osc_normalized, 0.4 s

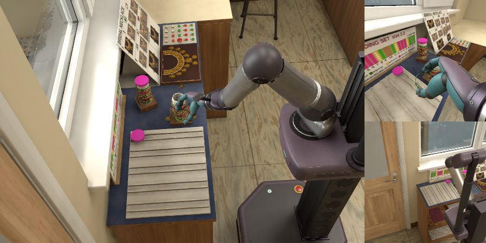R 494 -150 150, 56 14 -82, 34 -94 7, 55, tips 16 9 125, 23 78 125, 6 81 126, -10 41 62, -21 40 56. Base. Camera 451 798 1297, 3 -62 -78, -100 3 -6

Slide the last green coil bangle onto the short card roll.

[0.064, -0.465, 0.017, 0.006, 0.008, -0.165, 0.16, 0.000, 0.000, 0.000, 0.000, 0.000, 0.000, 0.000, 0.000, 0.000, 0.000, 0.000, 0.000, 0.000, 0.000, 0.000, 0.000, 0.000, 0.000]
